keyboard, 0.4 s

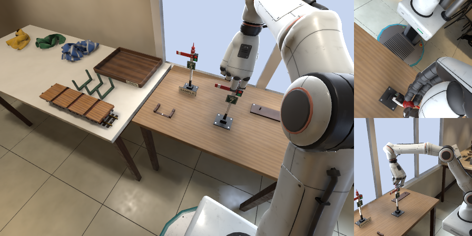R 251 450 530, 16 91 38, -34 41 -85, 12, tips 21 51 176, 33 82 177, 8 86 179, -14 61 80, -32 59 73. Base. Camera 738, 0 80 60, 100 0 0

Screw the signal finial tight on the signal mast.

> s1 q7 z5 thumb -1 -18 5 index 1 6 1 middle 0 12 4
